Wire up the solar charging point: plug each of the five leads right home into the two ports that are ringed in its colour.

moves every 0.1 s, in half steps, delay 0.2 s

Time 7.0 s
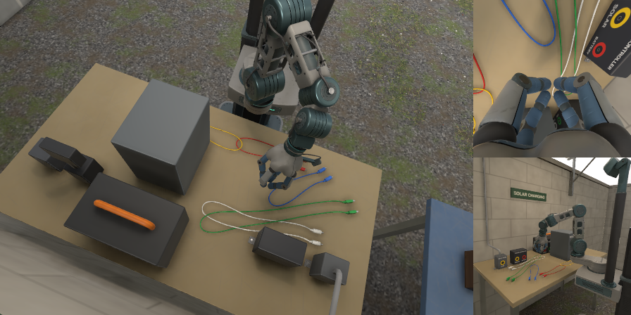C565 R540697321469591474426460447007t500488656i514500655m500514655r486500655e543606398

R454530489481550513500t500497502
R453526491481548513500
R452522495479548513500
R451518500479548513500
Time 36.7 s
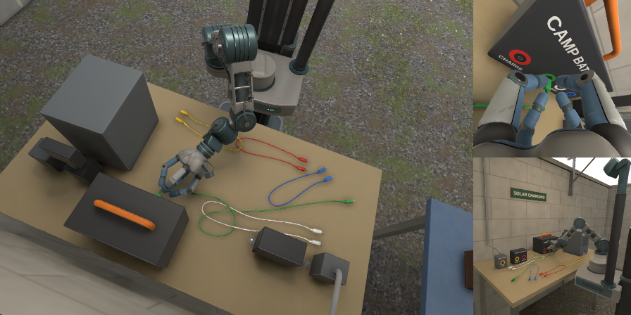C565 R462707318436542436426486565026t500478658i522500657m500523657r477500657e510628401

R488502503483506448500
R488504503481506449500
R486506503484504450500
R484506504486504450500
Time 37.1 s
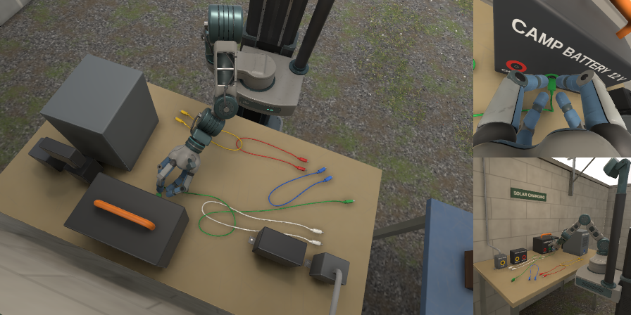C565 R460708318450554432431523569026t500478658i522500657m500523657r477500657e501622410

R484504504487504456500
R484504504489502464500
R488504501493502473500
R490504500496500483500
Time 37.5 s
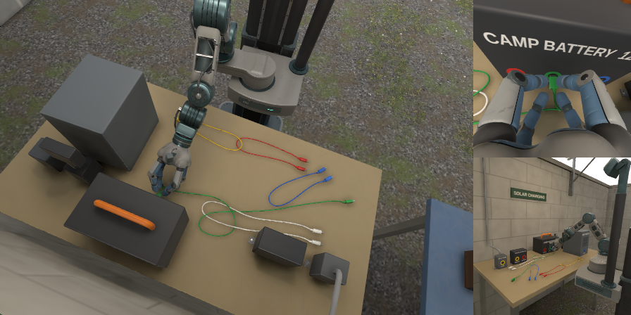C565 R457709319467561428445550567026t500478658i522500657m500523657r477500657e493620417

R496502501498500490500
hold
hold
hold
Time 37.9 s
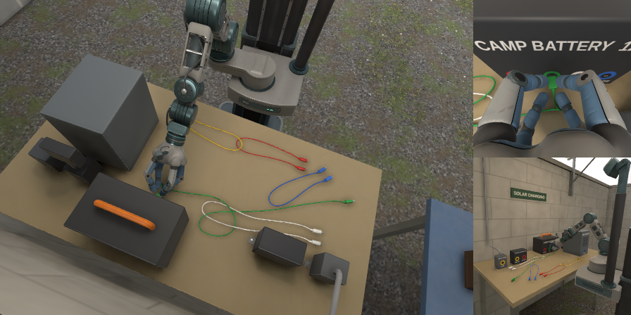C565 R456710319472562427450556566026t500478658i522500657m500523657r477500657e490620418

R494504499
R490506500
R491508498
R497510495
R500512492
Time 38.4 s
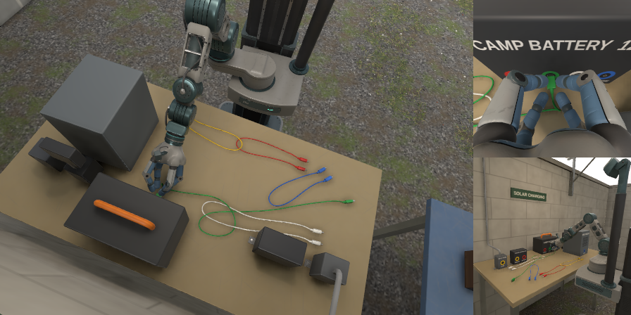C565 R455711319472562427450556566026t500478658i522500657m500523657r477500657e489621417

R499510494
R499506496
hold
hold
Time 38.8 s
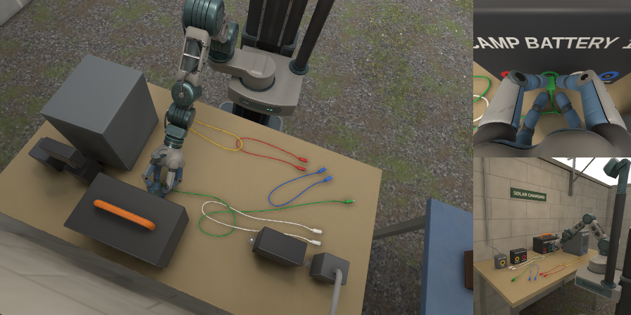C565 R454713318472562427450556566026t500478658i522500657m500523657r477500657e489622415

Rt500505500i496500500m500495500r505500500
hold
Rt500505500i496500500m500495500r505500500
Rt500506500i496500500m500495500r505500500
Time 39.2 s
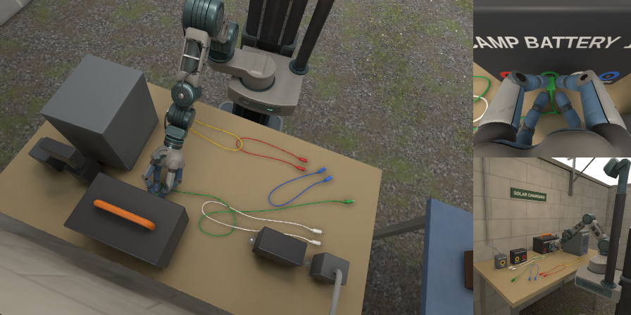C565 R454713318472562427450556566020t500481658i520500657m500520657r480500657e489622415

Rt500505500i496500500m500495500r505500500
Rt500506500i496500500m500495500r501500500
Rt500506500i496500500m500495500r499500500
Rt500506500i496500501m500500499
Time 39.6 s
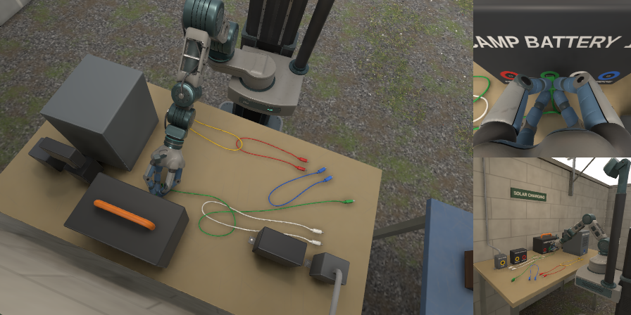C565 R455713318472562427450556566009t500487658i515500657m500515658r484500658e489622415

Rt500505499i496500500m500501499
Ri495500500
Rt500503499i493500499m500501500
R503504497i493500499
R504508493t500504498i495500497m500497499r504500498
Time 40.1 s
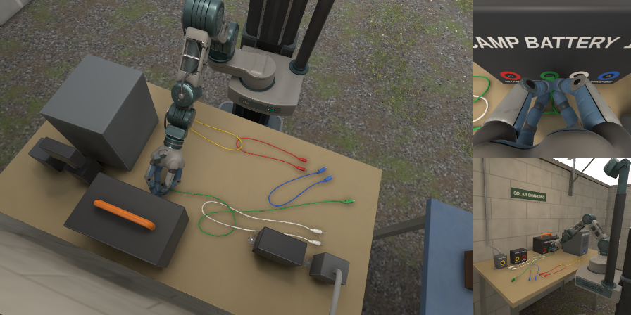C565 R454713318472562427450556566005t500491658i513500659m500515657r482500658e489622415

R503508489t500505497i493500495m500496498r506500497
R499504488i494500496
R496502484t500508496i490500494m500492496r509500496
R493502481i490500495m500492497
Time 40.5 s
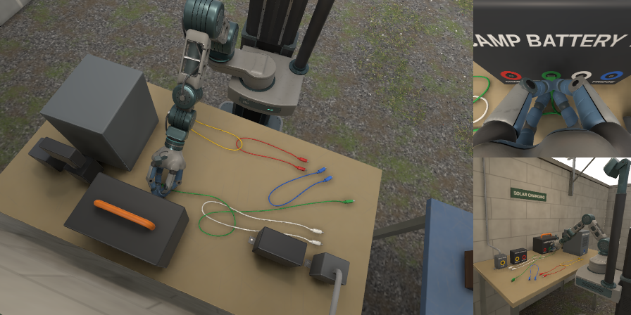C565 R455714317472562427450555566005t500491658i512500658m500515657r484500657e489623413

R493502481r508500497
hold
hold
R489500474
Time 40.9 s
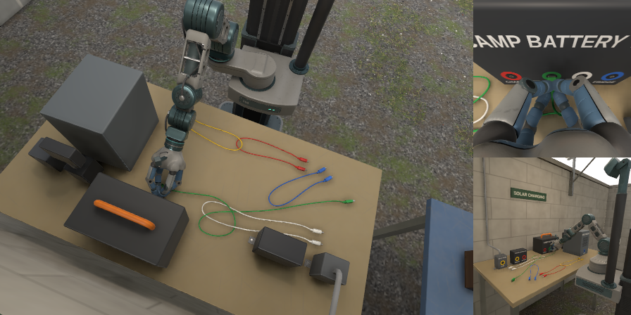C565 R455714317472563427450555567005t500492658i511500658m500515657r484500657e489623413

R488496468497500503500
R488496468
R490498469
hold
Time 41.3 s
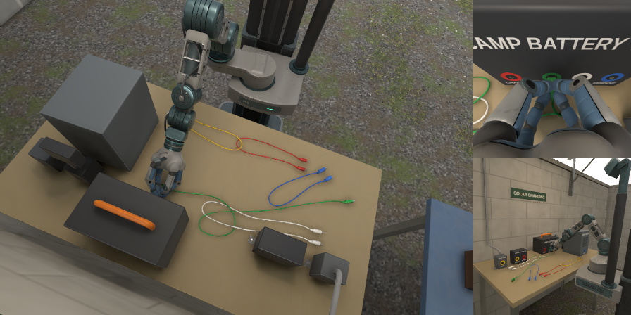C565 R455713316472563427450555567004t500492658i512500658m500515657r484500657e488623413

R489500472
R489500474
R494498483t500502498i495500497m500495498r505500498
R498496492t500494499i503500499m500501500r499500500
R499498494496500501500t500488500i508500500m500505501r496500501
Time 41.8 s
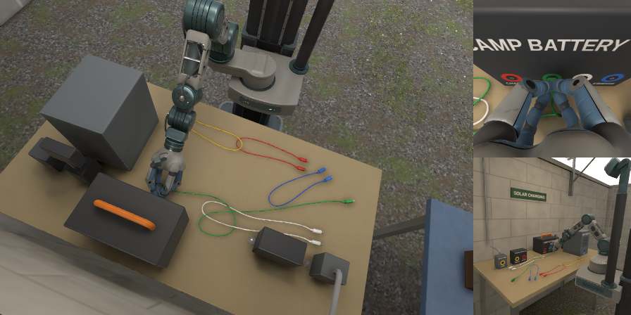C565 R455713316472563427450555567004t500492658i512500658m500515657r484500657e489623413

R499498494t500489500i508500500m500505501r495500501
R499498494i506500500m500505501r495500501
R499496496m500504501
R502490500m500503501r498500500
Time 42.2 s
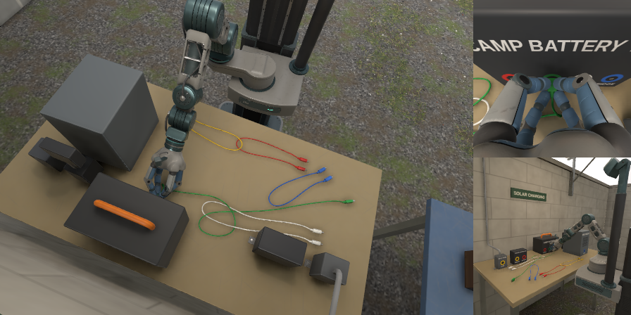C565 R455713316472562427450555566019t500481658i519500658m500519657r481500658e489623413

R503484503m500502500
R504476509r501500500
R511470510m500499500
R538472497502494500500m500498500
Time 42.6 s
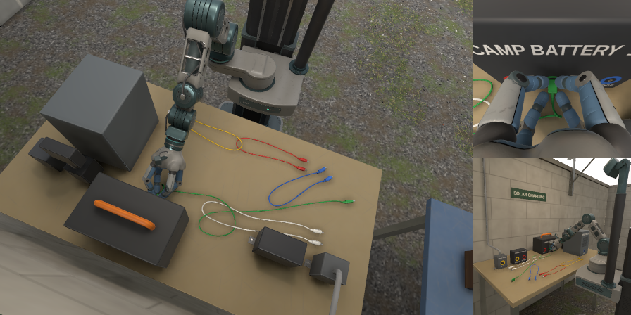C565 R455710316472561426449556566024t500480658i520500658m500523658r478500658e490621416

R570480483506488501500
R592488473508482500500e531494499
R601494473508478498500
R605498476505472497500
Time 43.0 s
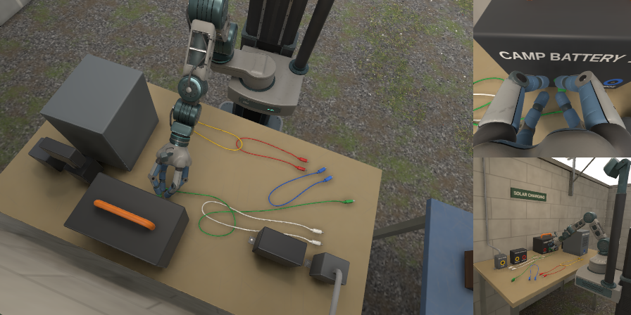C565 R466705314476563426445554564023t500480658i520500658m500521658r479500658e494618417

R607506476505468497500
R608510478503464495500
R607510482501460494500
R605512485501456494500
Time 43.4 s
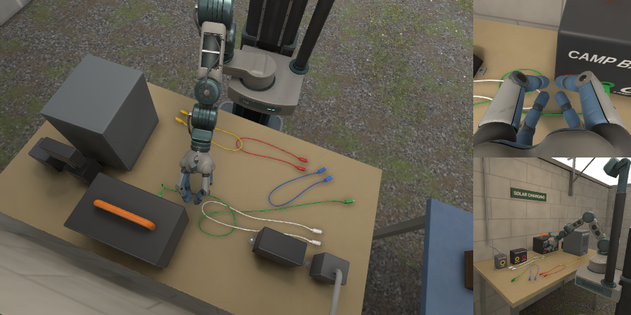C565 R493706309496567426432553551022t500480658i520500658m500521658r479500658e498618414

R606510487501454494500
R606508487498450492500e495520470
R606508487498448492500e496528460
R605504485496448493500e497530453
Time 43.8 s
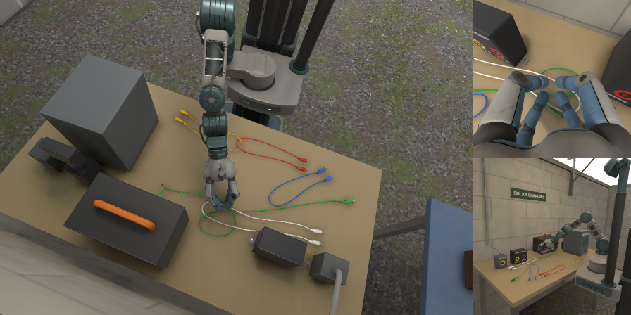C565 R514708306520567428422555530022t500480658i520500658m500521658r479500658e498621408

R607502482496448493500
R606502480496448493500
R605502476494448493500
R604504471492448494500
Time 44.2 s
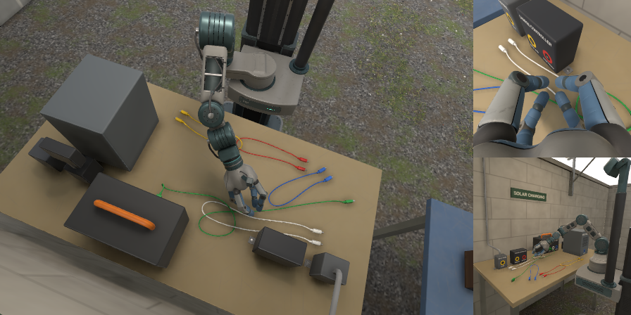C565 R538709303549564441420559497022t500480658i520500658m500521658r479500658e498627396

R603506467493450496500
R602510461493452496500e524568406
R599514457491454496500
R582520457491460496500
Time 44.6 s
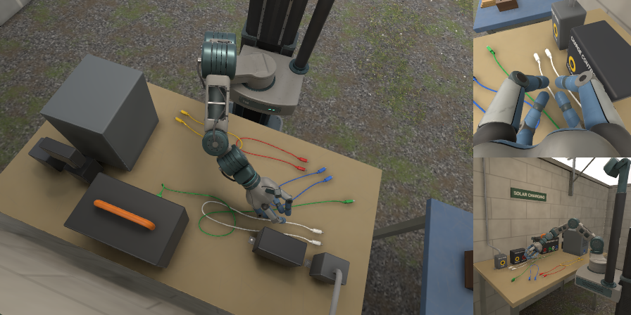C565 R561709297570560461429561465022t500480658i520500658m500521658r479500658e502639377

R565520462493468496500
R546514470493478498500
R530510480496484499500
R516504490
